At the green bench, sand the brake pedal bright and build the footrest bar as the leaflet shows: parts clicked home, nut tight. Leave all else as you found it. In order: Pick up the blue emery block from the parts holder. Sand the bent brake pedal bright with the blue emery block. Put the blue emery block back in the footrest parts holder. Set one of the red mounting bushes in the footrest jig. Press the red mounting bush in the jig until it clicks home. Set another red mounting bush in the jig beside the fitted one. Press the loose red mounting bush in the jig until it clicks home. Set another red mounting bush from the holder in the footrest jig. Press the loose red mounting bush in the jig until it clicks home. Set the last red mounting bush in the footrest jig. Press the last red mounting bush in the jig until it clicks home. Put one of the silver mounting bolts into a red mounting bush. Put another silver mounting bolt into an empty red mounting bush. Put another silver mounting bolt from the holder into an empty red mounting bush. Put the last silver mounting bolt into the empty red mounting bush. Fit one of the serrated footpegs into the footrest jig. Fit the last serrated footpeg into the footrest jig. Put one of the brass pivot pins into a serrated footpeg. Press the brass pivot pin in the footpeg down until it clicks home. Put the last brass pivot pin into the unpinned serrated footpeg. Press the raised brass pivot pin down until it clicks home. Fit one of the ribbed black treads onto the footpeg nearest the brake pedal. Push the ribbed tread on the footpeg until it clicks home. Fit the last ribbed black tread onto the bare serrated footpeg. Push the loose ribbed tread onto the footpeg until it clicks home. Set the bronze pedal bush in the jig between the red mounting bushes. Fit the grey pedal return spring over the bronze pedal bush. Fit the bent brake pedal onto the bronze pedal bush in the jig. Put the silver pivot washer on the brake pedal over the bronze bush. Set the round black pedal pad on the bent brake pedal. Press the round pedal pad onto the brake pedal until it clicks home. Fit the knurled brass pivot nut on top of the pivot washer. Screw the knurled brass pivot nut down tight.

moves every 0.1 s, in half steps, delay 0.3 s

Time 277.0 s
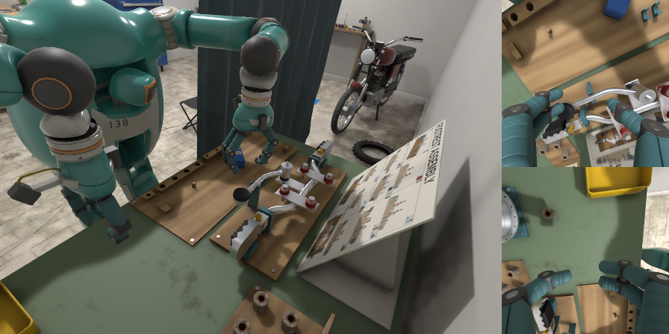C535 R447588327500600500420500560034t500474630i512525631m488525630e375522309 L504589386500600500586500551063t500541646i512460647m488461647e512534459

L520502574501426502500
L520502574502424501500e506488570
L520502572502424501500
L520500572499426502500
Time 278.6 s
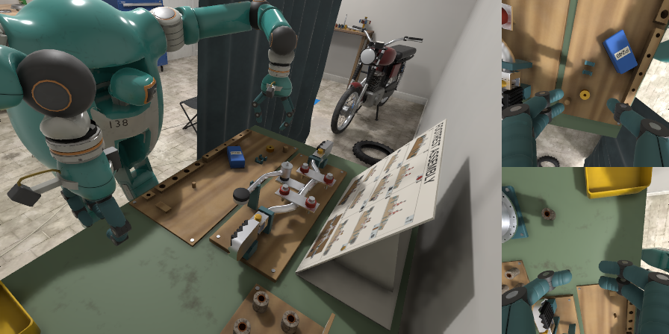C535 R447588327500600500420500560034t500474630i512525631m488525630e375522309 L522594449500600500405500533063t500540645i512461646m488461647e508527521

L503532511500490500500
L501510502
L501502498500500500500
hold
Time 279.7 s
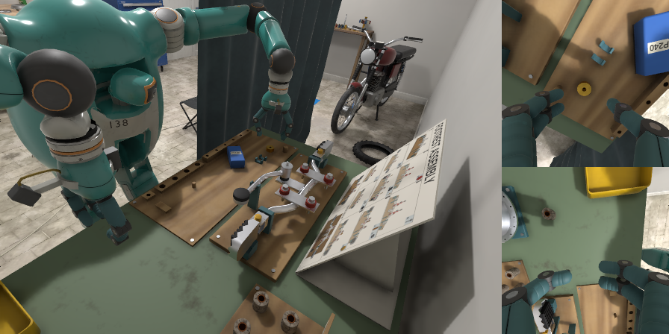C535 R447588327500600500420500560034t500474630i512525631m488525630e375522309 L524608456500600500400500507062t500540645i512461646m488461647e506532527

L499538498t500488500i500512500m500513500
L500530500t500488500i500512500m500512500e504506493
L500518500t500497499i500502500m500503499
L500508500t500494498i500504499m500505498
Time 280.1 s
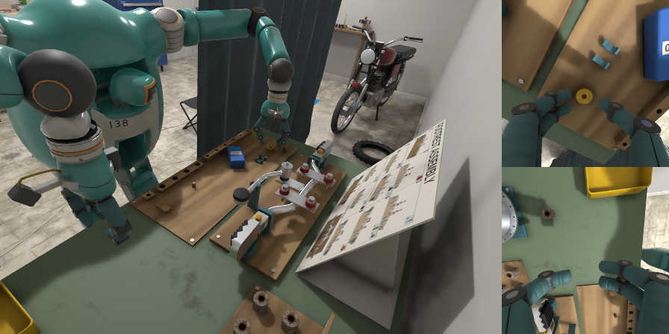C535 R447588327500600500420500560034t500474630i512525631m488525630e375522309 L524616456500600500400500507036t500527646i512474646m488474647e507535525

Lt500488495i500507497m500509496
Lt500486494i500510496m500511496
Lt500487495
Lt500487495i500511497m500511497
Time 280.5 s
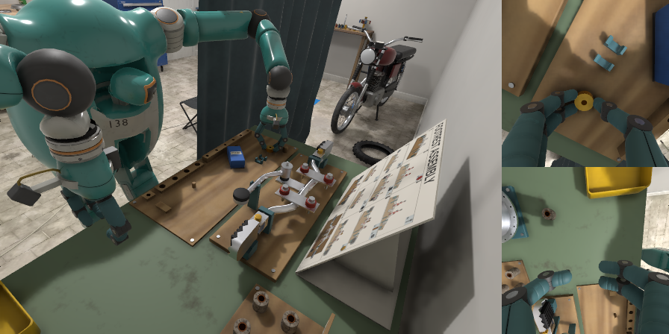C535 R447588327500600500420500560034t500474630i512525631m488525630e375522309 L524620455500600500400500507021t500519645i512481647m488482646e507536524

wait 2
L500488500
L501474496500496500500
L503462474500482500500
L503456451500468500500
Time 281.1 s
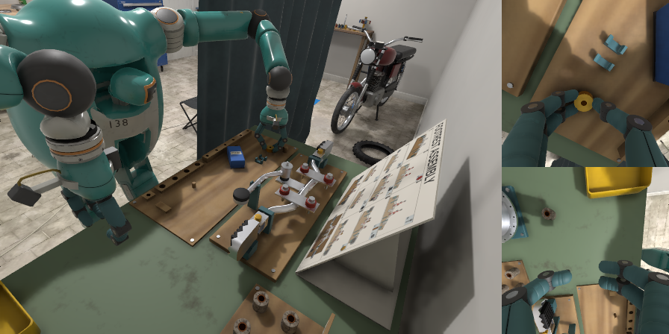C535 R447588327500600500420500560034t500474630i512525631m488525630e375522309 L524620456500600500400500507018t500518645i512482646m488483646e507536525

L507456429500454500500
L508456417500444500500
L507456413500442500500
L507454413500442500500
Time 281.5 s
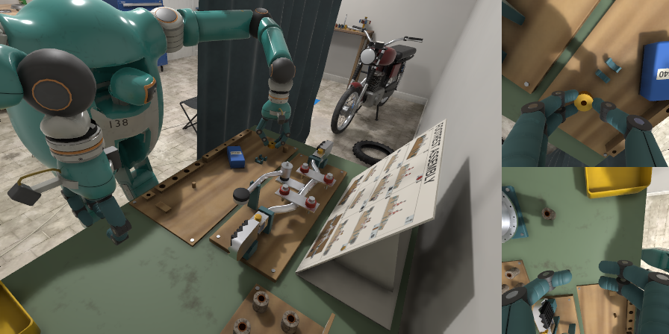C535 R447588327500600500420500560034t500474630i512525631m488525630e375522309 L525611448500600500401500489018t500518645i512482646m488483646e509534521

L507454413498442499500
L507456413498440499500e516486419
L506456415500440500500
L506456415500440500500
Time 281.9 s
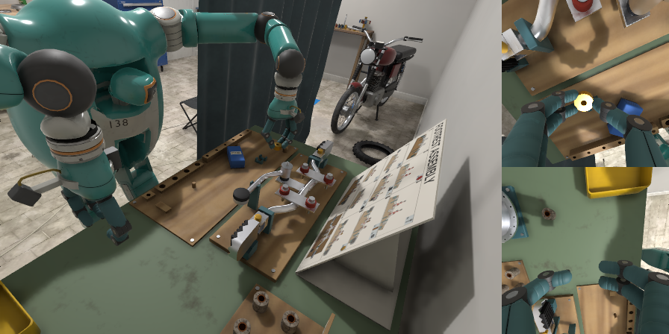C535 R447588327500600500420500560034t500474630i512525631m488525630e375522309 L526600427500600500418500443018t500518645i512482646m488483646e515535501

L508454415498442499500
L507458421498446499500
L506466433500454500500
L504474447500464500500
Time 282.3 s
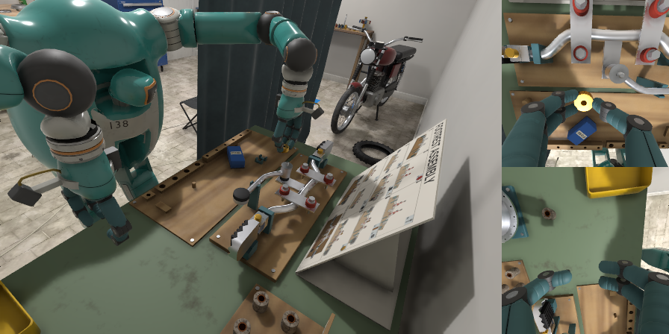C535 R447588327500600500420500560034t500474630i512525631m488525630e375522309 L528591408500600500451500413018t500518645i512482646m488483646e517532483

L501486471500478500500
hold
L502500501
hold
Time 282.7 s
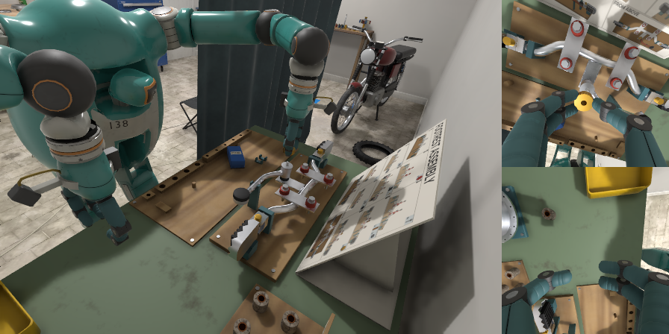C535 R447588327500600500420500560034t500474630i512525631m488525630e375523309 L528585397500600500476500403018t500518645i512482646m488483646e515530471

L500500500
hold
hold
hold
hold
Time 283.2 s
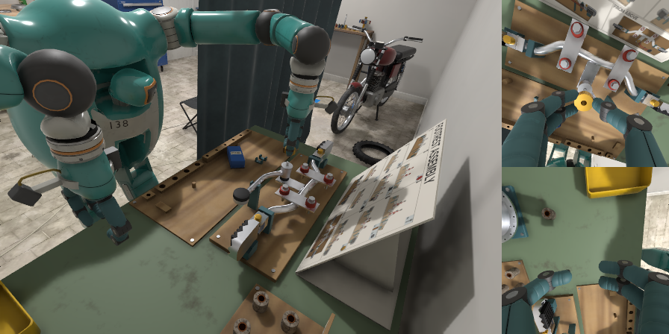C535 R447588327500600500420500560034t500474630i512525631m488525630e375523309 L529585397500600500477500403018t500518645i512482646m488483646e515530471

L500514500501500498500
L499526498502500499500
L499530498502500499500
L499526498502500499500
L498522499
L500516500i500511495e500500500
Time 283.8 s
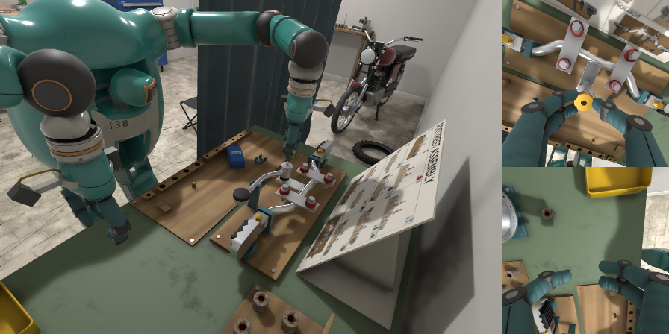C535 R447588327500600500420500560034t500474630i512525631m488525630e375523309 L528588396500600501477501403018t500518645i512482646m488483646e515532470

L500510500
hold
hold
L498502501500548500500
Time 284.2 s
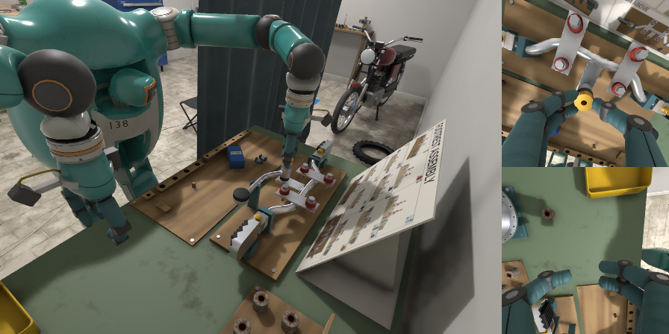C535 R447588327500600500420500560034t500474630i512525631m488525630e375523309 L528593396501600502476502403018t500518645i512482646m488483646e515533470

L498504501500598500500
L498504501501616498500
L497504503501618498500e502502509
L497504503500618500500
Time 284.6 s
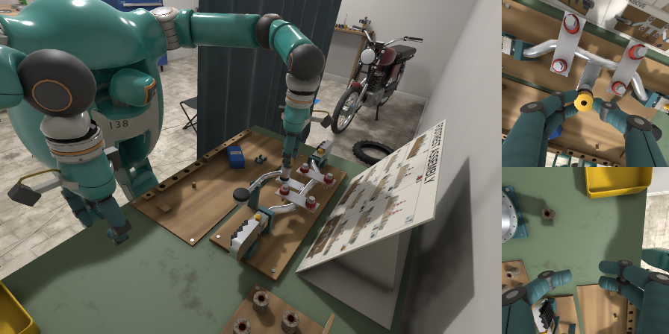C535 R447588327500600500420500560034t500474630i512525631m488525630e375523309 L528593396501600501463502407018t500518645i512482646m488483646e515533470

L497504503500618500500
L497504503500618500500e500502506
L497504503500618500500
L499504502500618500500
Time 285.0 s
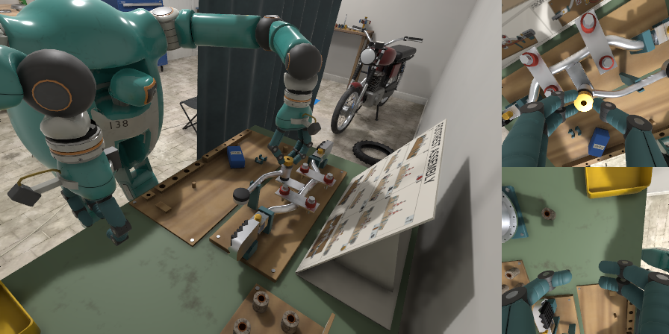C535 R447588327500600500420500560034t500474630i512525631m488525630e375523309 L528593397502600500405502468018t500517645i512482646m488483646e516534472

L499504502502620501500
L499504502502620499500
L499504502500618500500e501500502
L499504502500618500500
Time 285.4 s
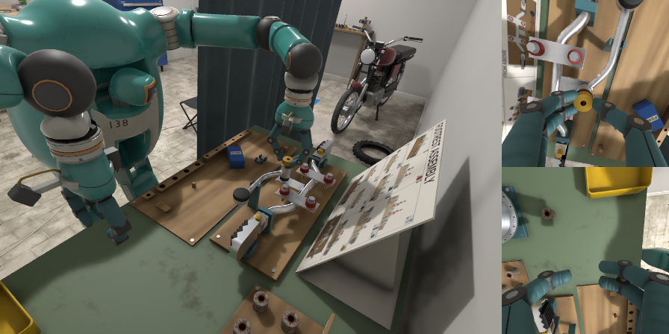C535 R447588327500600500420500560034t500474630i512525631m488525630e375522309 L528593397501600498415502552018t500517644i512482646m488482646e516535473

L499504502500618500500
L500504500502618501500
L500504500502618501500
L500504500500618500500e500500494
